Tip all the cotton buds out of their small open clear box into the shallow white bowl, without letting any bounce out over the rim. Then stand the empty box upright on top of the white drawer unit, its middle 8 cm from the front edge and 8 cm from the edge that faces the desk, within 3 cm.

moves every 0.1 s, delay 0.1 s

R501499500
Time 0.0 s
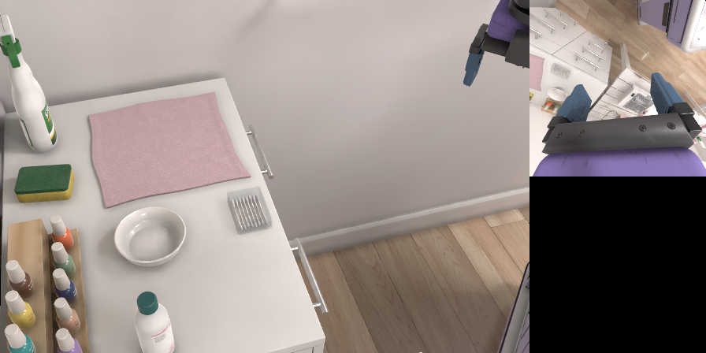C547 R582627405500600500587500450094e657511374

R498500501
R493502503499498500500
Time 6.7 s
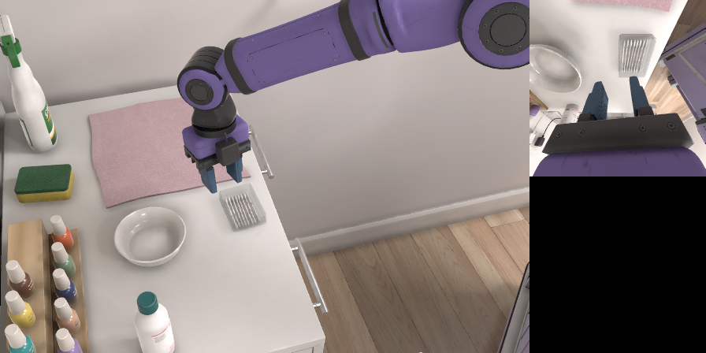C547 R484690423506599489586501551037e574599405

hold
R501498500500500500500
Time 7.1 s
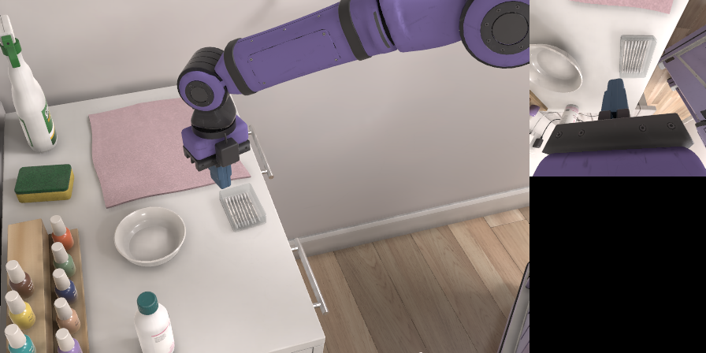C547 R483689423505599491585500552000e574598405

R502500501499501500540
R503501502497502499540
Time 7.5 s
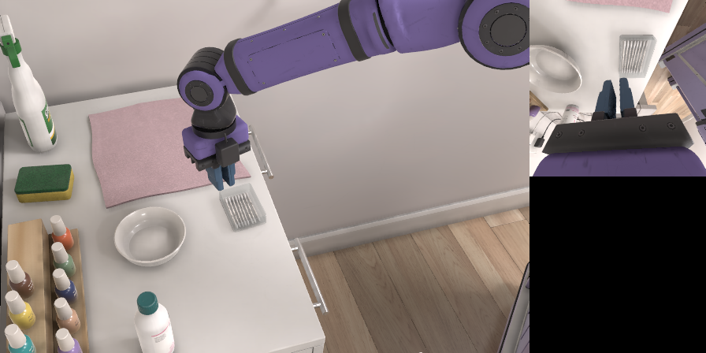C547 R484690423506599489586500551010e574599405

R508508506492505496540
R509510506490505495524
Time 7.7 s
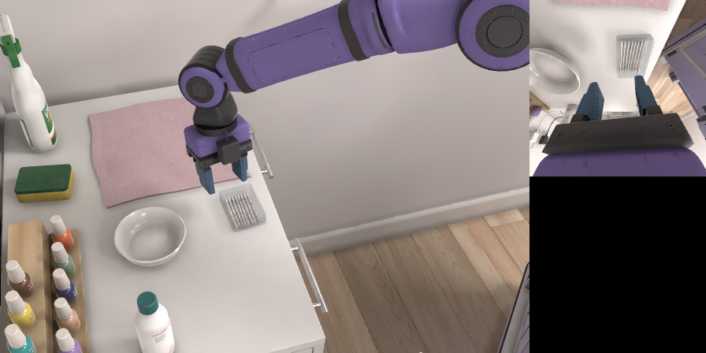C547 R485691424508598484588501548061e574601407

R510510508490506495500
R509509507490506495500
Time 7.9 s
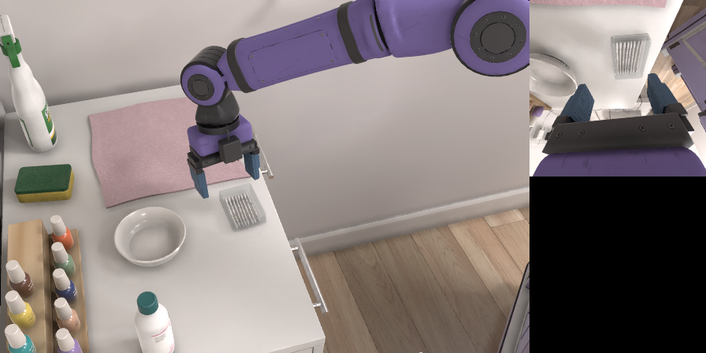C547 R486694425511597477589501545085e574606410

R508510506491505495500
R508512507491505496500
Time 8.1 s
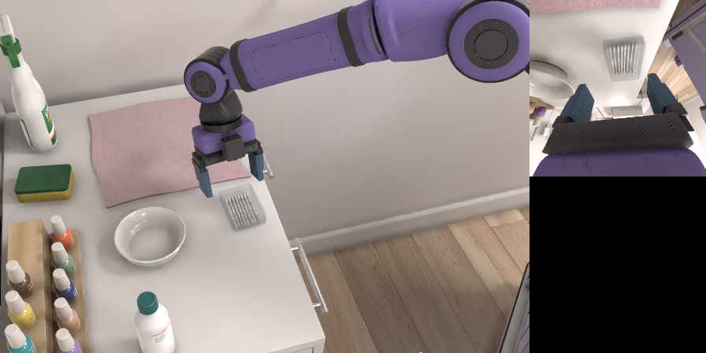C547 R488696427513594469591501541085e575611413

R507514505493504497500
R505516503495503498500
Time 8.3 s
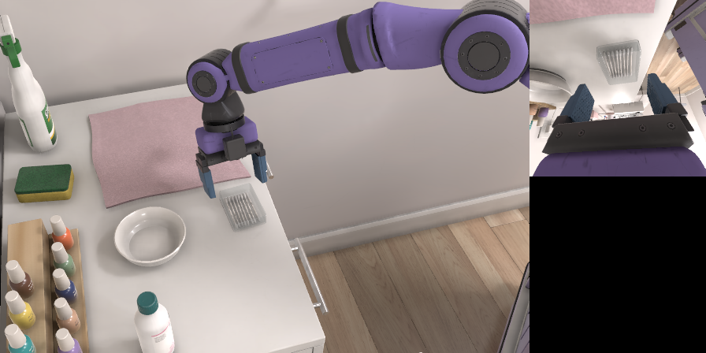C547 R490699428515591462593500537085e575617415

R503518502497502499500
R502517502
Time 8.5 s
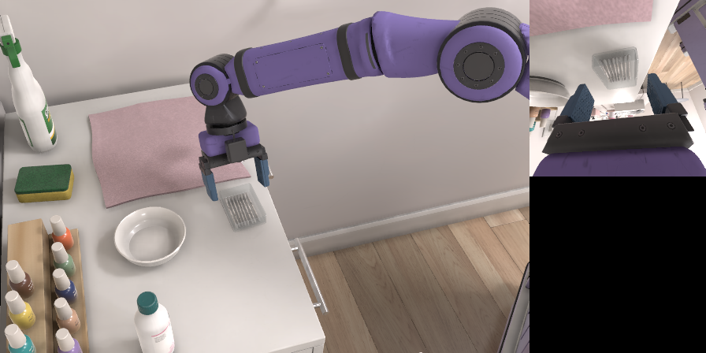C547 R491703429515590458594500535085e576622416

R502512500
R502508500
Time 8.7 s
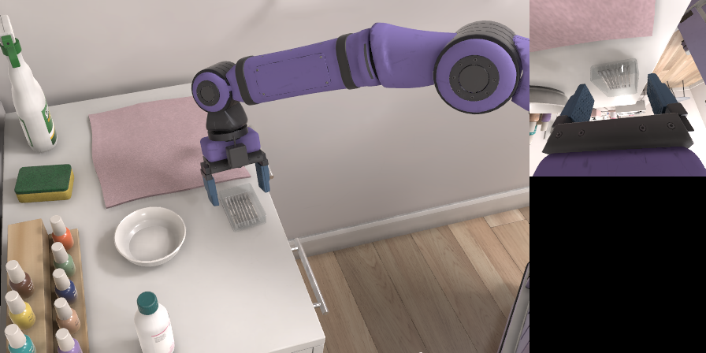C547 R491707429515589457594500534085e575627416

R501502501500500500500
R501500500
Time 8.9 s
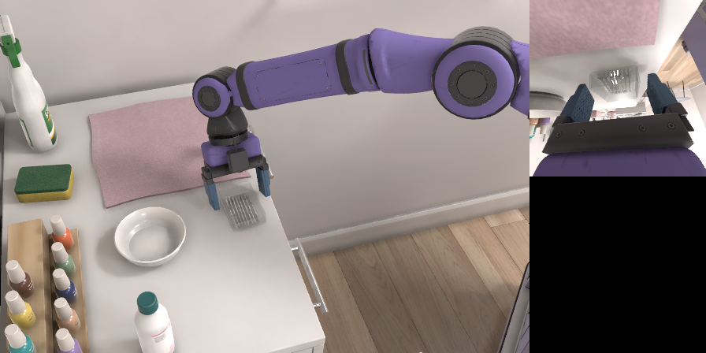C547 R491709429515589457594500534085e575629416

hold
hold
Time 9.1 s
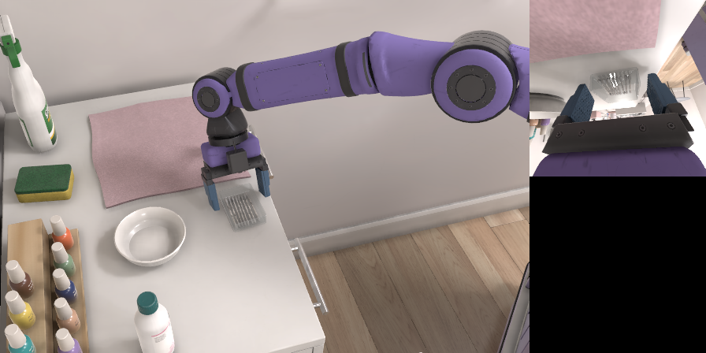C547 R491709429515589457594500534085e575630416

R502499500500500500460
R502499500500500500460
R501498501500500500460
hold
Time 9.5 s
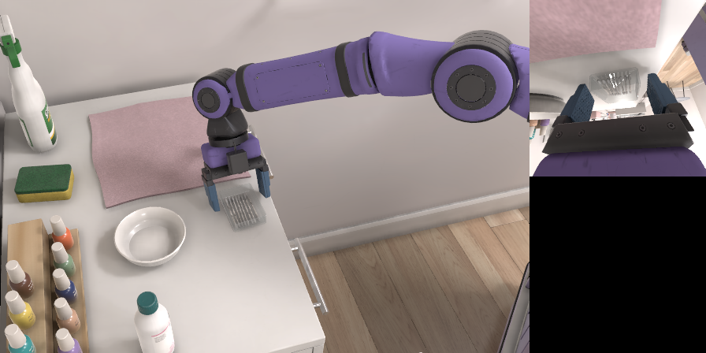C547 R491709429515589457594500534085e575630416

hold
R501499500500500500460
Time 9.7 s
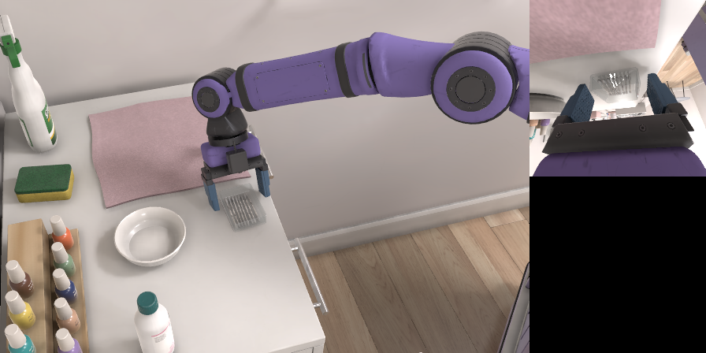C547 R491709429516589457594500534076e575630416

R501499500500500500490
R502498500500500500490
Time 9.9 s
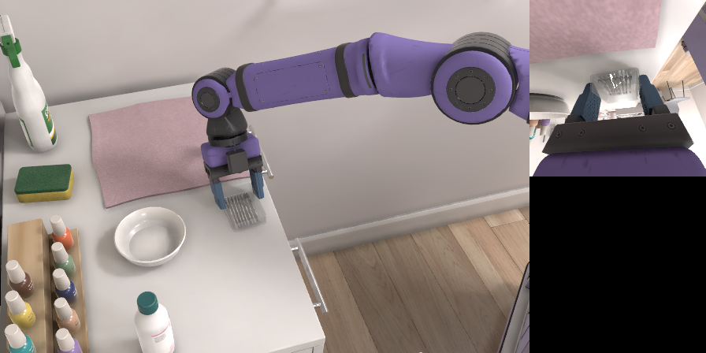C547 R491709429516589457594500534061e575631416

R502498500500500500490
R501495500
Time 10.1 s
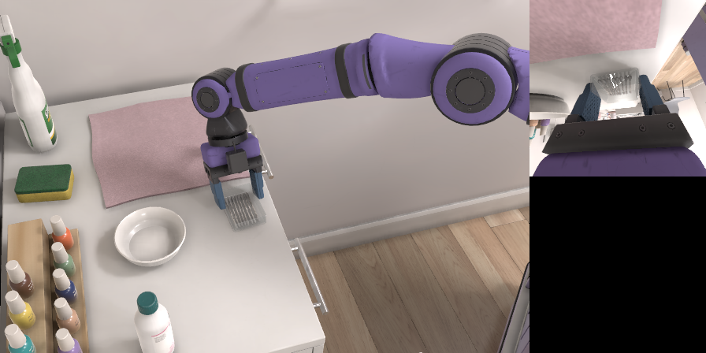C547 R491709429516589457594500534061e575630416

R501490500
R501484500501499501500
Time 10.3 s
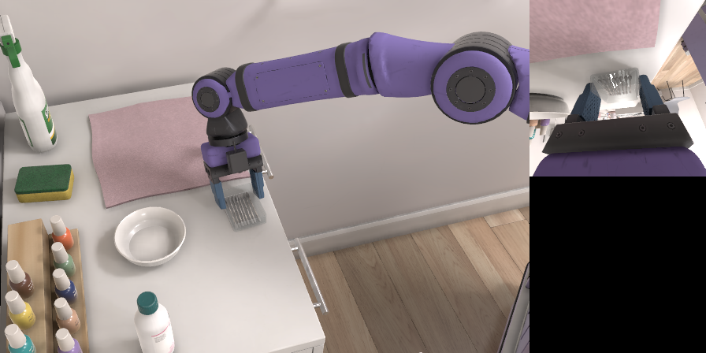C547 R491709429516589457594500534061e575630416

R500479499503498502500
R498476498505497503500
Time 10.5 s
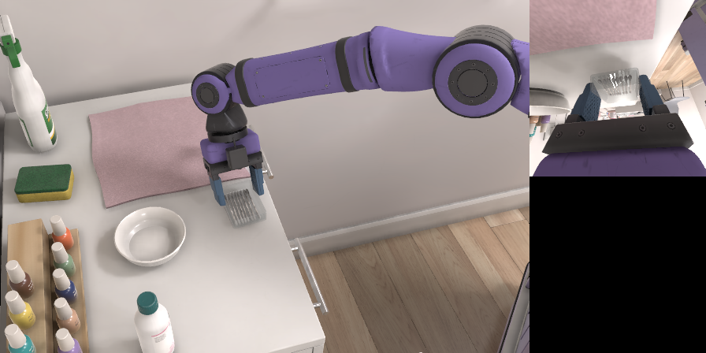C547 R491706429516589458594500535061e575626416

R496475497508495503500
R492477496511493505500
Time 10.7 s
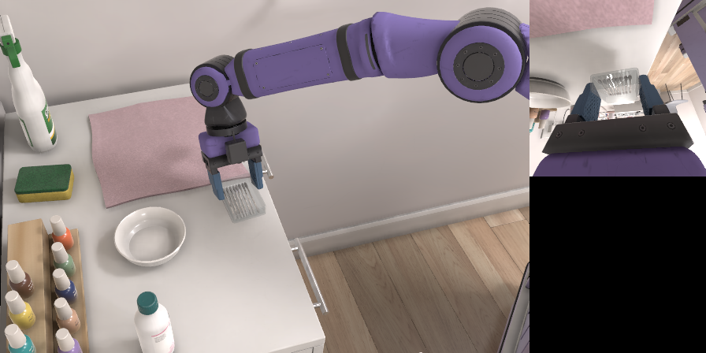C547 R490702429515591460593500536061e575619416

R489480494513491506500
R488482493513490507500
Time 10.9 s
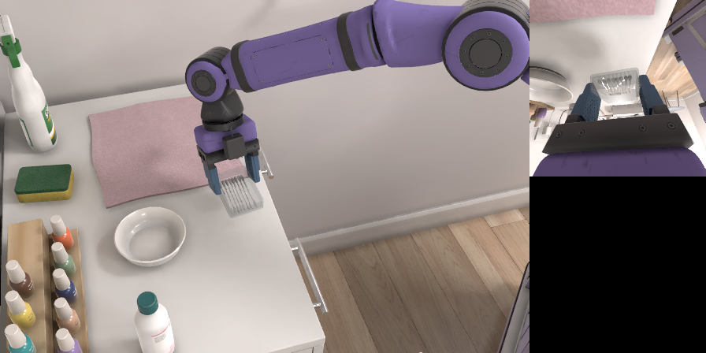C547 R489697428514593467592500540061e575612413

R486483492513490508500
R484484491513490508500
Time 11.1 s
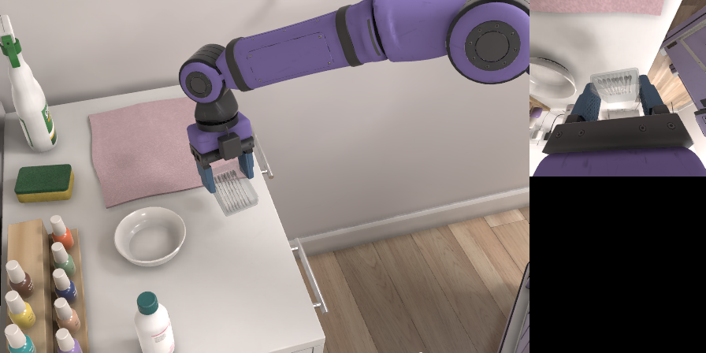C547 R485693427511597480588500548061e574607409

R483486491512489508500
R481488490512489509500
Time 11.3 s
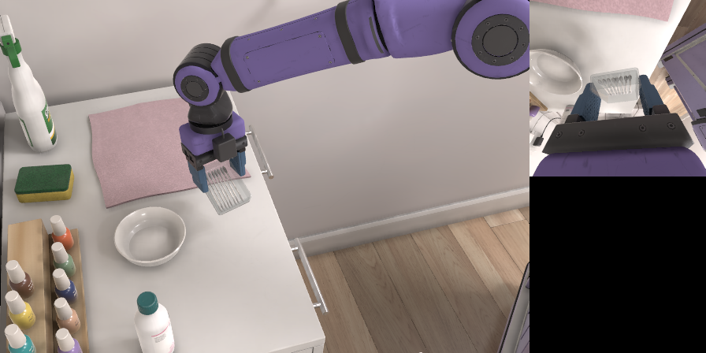C547 R483690425507599488585500553061e573602405

R479489490511489509500
R477490489510488509500
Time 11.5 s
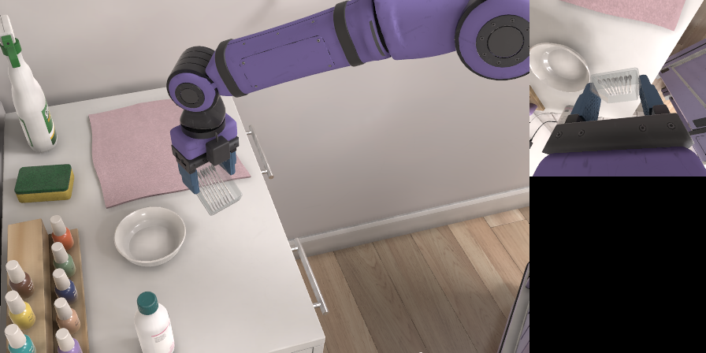C547 R477687423500600500579500562061e572600401

R475490489509488510500
R472491488508487510500
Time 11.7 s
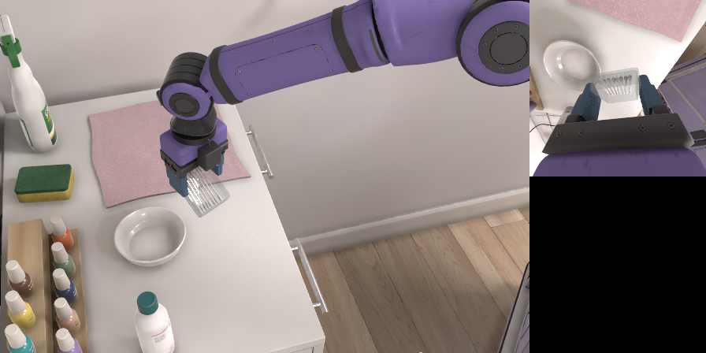C547 R473686421496600505574500567061e571599397

R470493488507487509500
R470496488506488508500
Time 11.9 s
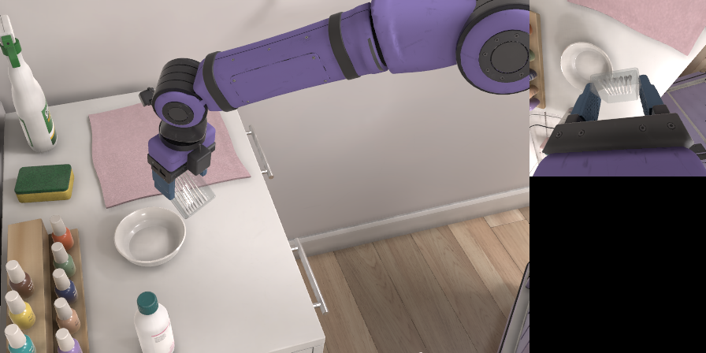C547 R466683418486598512566500575061e570600394

R473497490504489507500
R480497493502491504500
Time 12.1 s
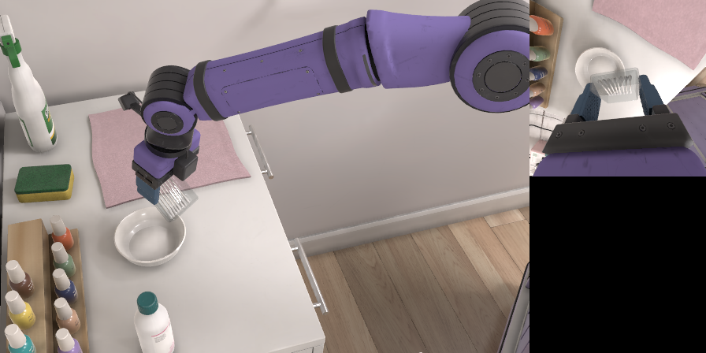C547 R459683415479597515558500581061e568605391

R488497497501494502500
R495498499501498502500
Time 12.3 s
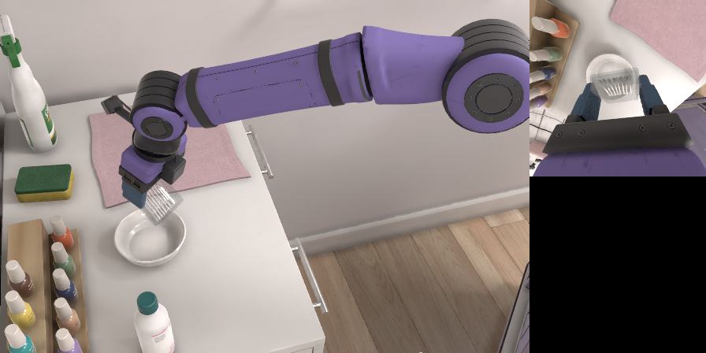C547 R454682413475596515552500585061e567612389

hold
R501498500
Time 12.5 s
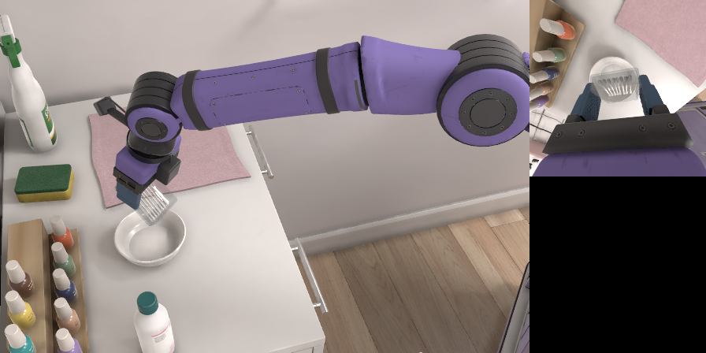C547 R452682413474595516551500586061e566614389

hold
hold
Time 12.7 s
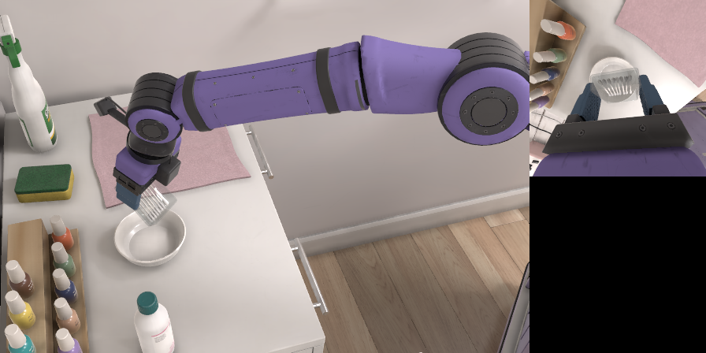C547 R452682413473595516551500586061e566614389

R500499501501499502500
R497498501502499504500
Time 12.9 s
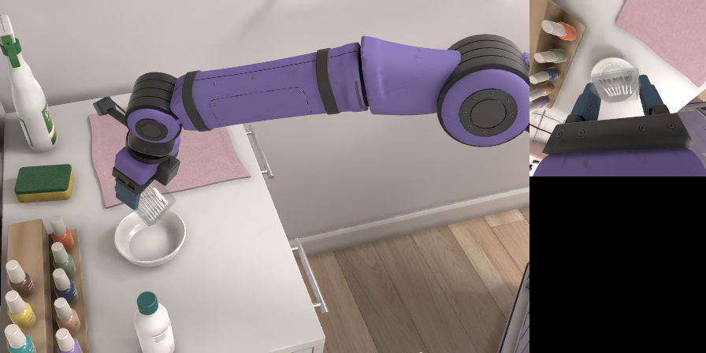C547 R452682413473595516551500586061e566614389

R493497501504500508500
R489498501506500511500
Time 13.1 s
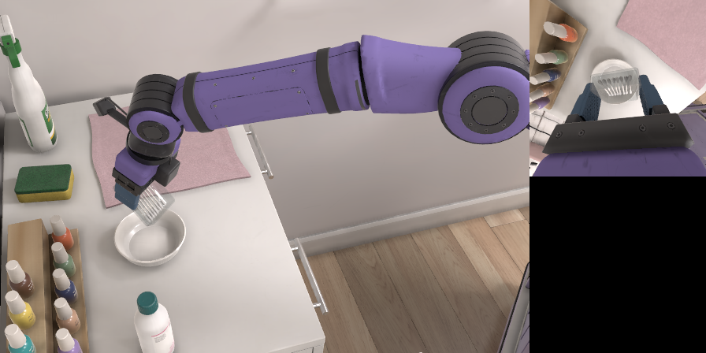C547 R451683413472594517550500587061e567613389

R487500501508500514500
R487502501509500516500
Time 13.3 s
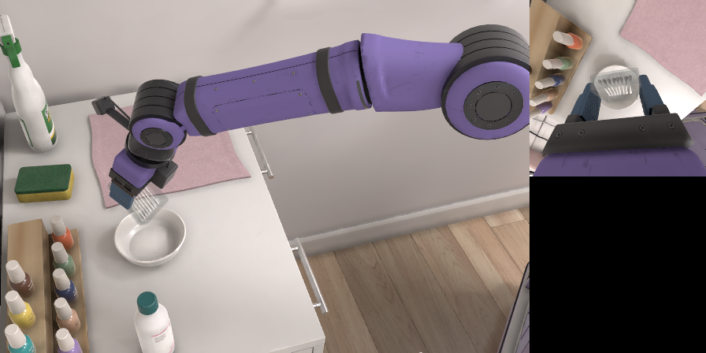C547 R449682413465592520550500586061e567611387

R490502500509500517500
R493504500509500517500
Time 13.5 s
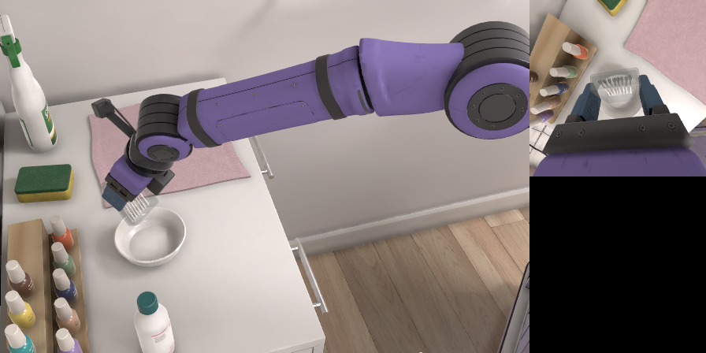C547 R445683414453584527550500587061e567608385

R496505499510500517500
R499505499510501517500
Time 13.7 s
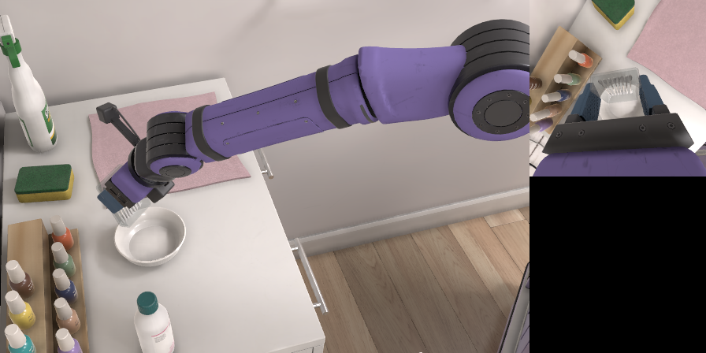C547 R443684414443576533550500587061e566605380

R503504498508501515500
R505503498507500513500
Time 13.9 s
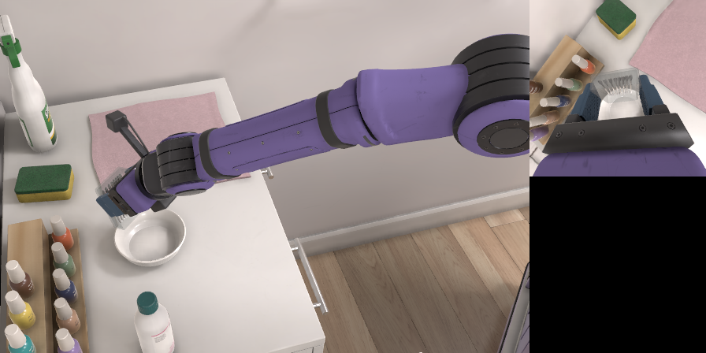C547 R442686413435565538550500587061e565605371

R506502499508500513500
R507501499508501513500
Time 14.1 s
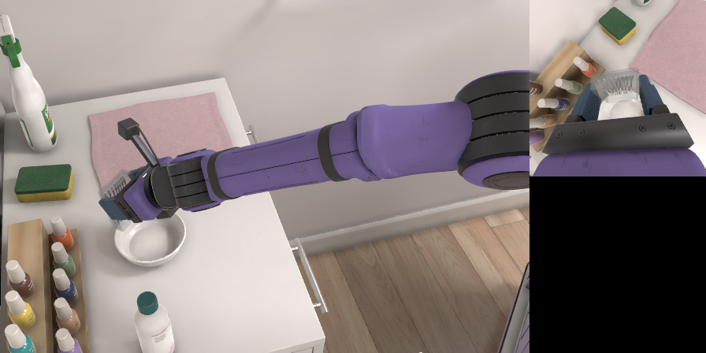C547 R443687413429557541550500587061e565609359

R507498497508501514500
R507498497508501514500
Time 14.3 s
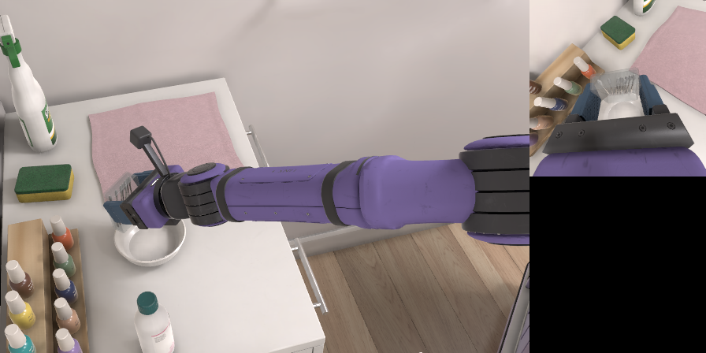C547 R445688412424548544550500587061e565617346

R507498496508500514500
R506499497508500513500
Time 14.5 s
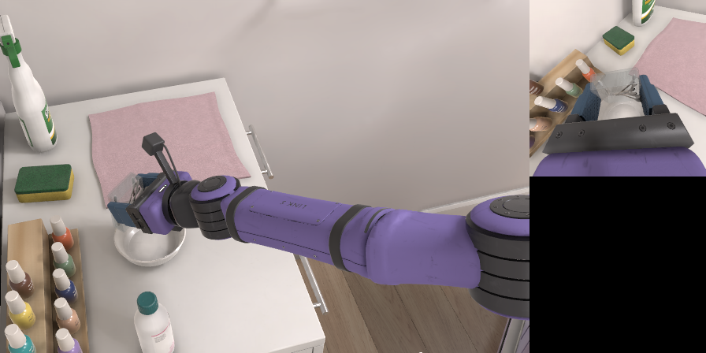C547 R446688412421540546550500587061e567630336

R505500497506500511500
R504500498504500508500
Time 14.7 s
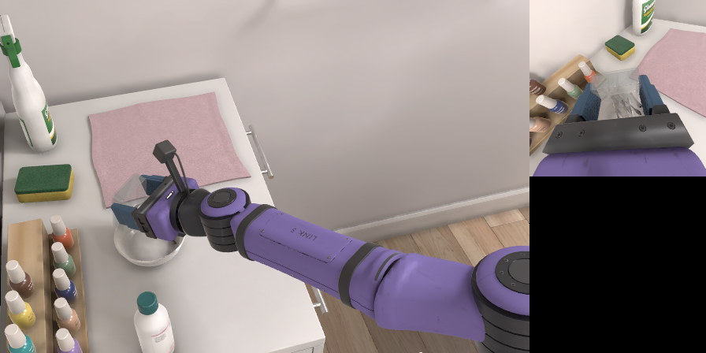C547 R447688411417528548550500587061e570644329

R504500499
R503500500501501502500
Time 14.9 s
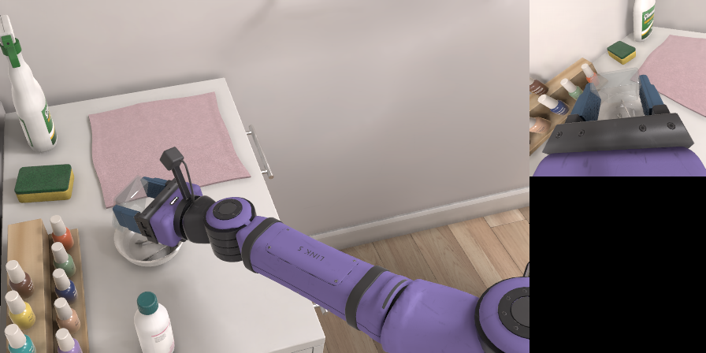C547 R447688410415521548550500587061e573653328

hold
R501499501
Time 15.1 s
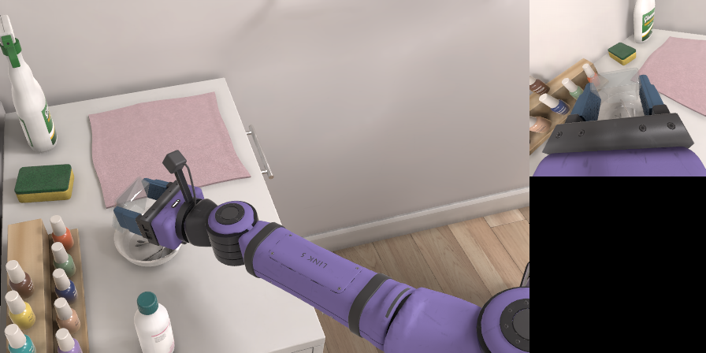C547 R448688409415520549550500587061e574656327

hold
hold
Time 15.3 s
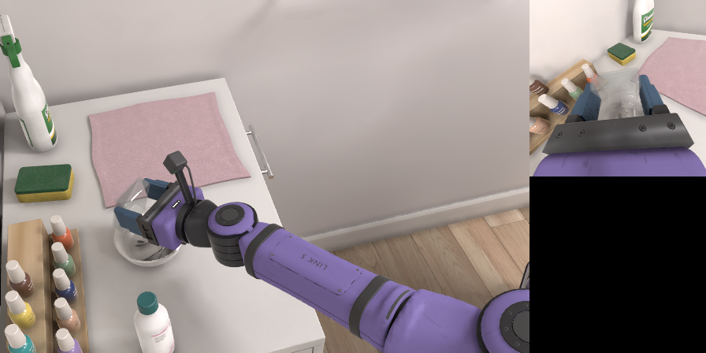C547 R448688410415519549550500586061e574656327

hold
R502499501
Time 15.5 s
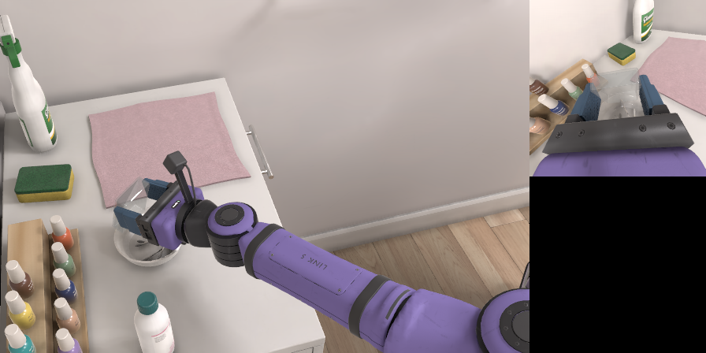C547 R448688410415519549550500586061e574656327

hold
R501498501
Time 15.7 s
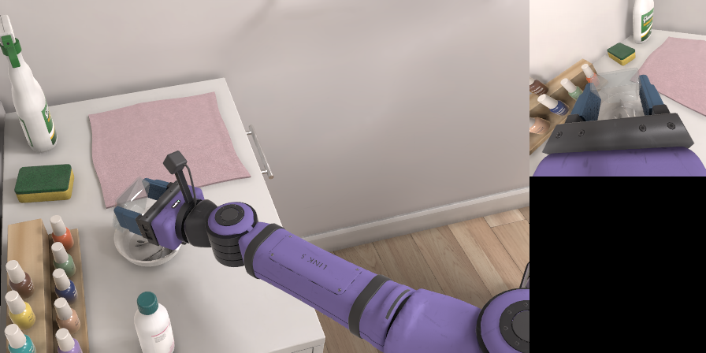C547 R448688410415519549550500586061e574656327

hold
hold
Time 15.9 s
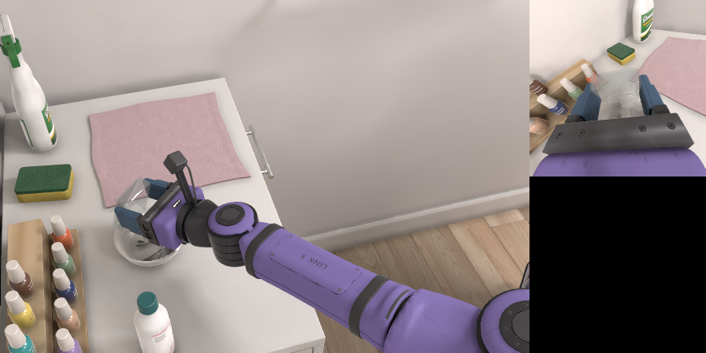C547 R448688410415519549550500586061e574656327

hold
hold
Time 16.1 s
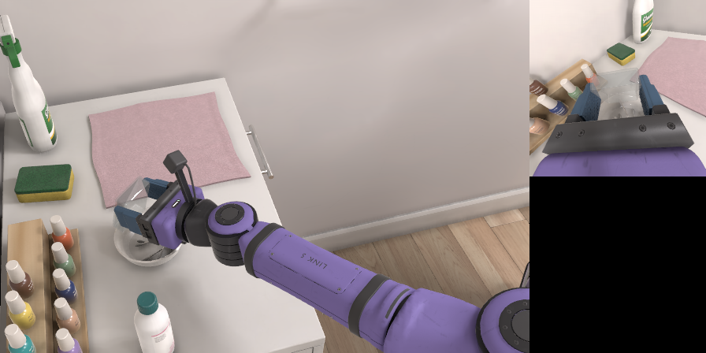C547 R448688410415519549550500586061e574656327

hold
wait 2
R500497501500500499500
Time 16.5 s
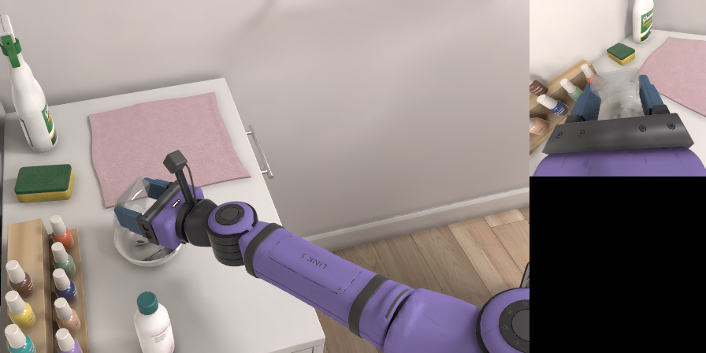C547 R448688410415519549550500586061e574656327

R499496502499500498500
R497493504498500496500
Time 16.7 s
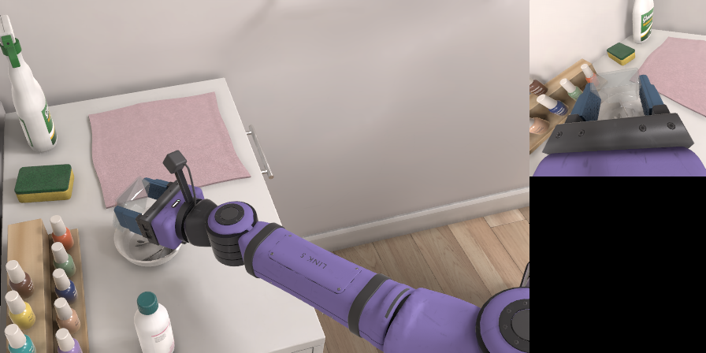C547 R448688410415520549550500586061e574655328

R495491504497500495500
R495489504495501492500
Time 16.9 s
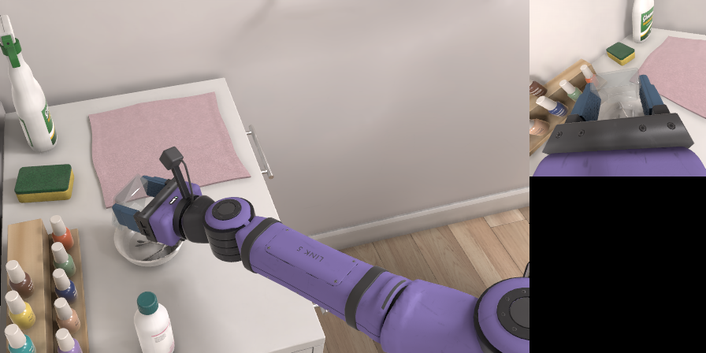C547 R447687411416523549550500586061e572651329

R495488503493502489500
R498488499492502487500
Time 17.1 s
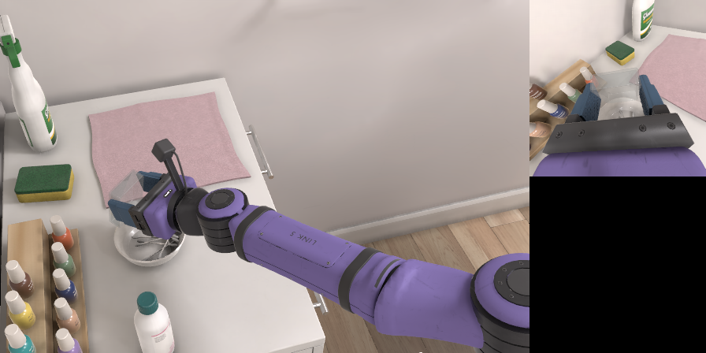C547 R445685412418529549551500586061e569641332

R502489496491503485500
R508491493489505484500
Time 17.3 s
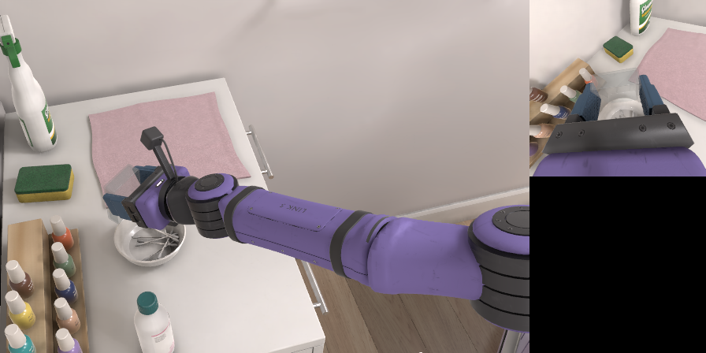C547 R445683412422539549553500585061e567625337

R514491489488506483500
R520493484487506482500e505446542
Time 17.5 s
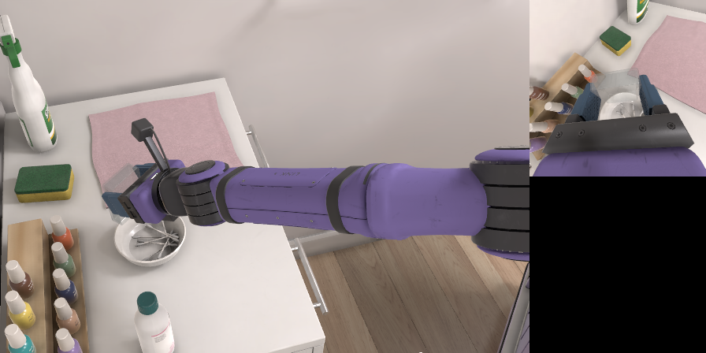C547 R446682411429551548556500583061e566610347

R529496480485506481500e508455535
R537500476484507480500
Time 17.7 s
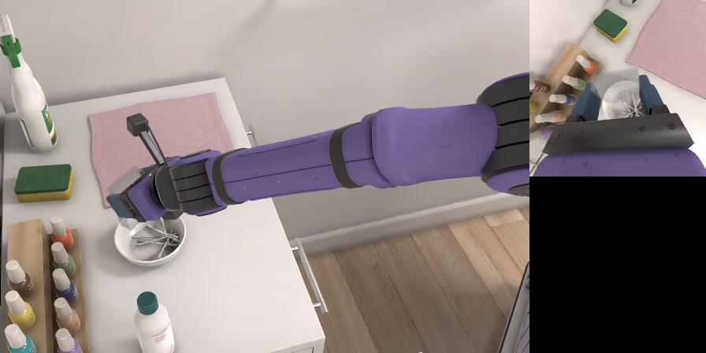C547 R448681409436560547559500581061e567598355

R543502473483507480500
R546504472483507480500
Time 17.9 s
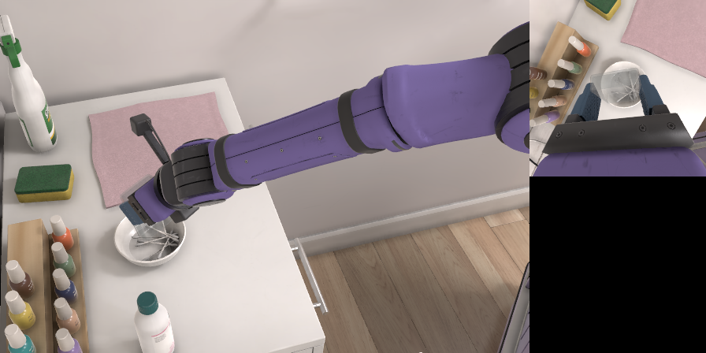C547 R457680403450577541564500577061e569589361

R547505473483508481500
R548507473483508481500
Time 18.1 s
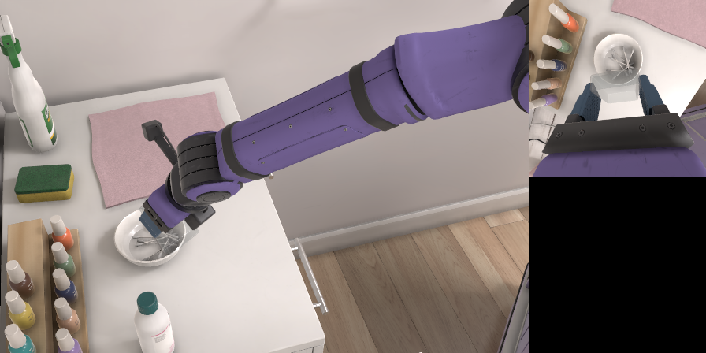C547 R466681396463587533568501574061e572582365

R547510475482508482500
R545513477481508482500
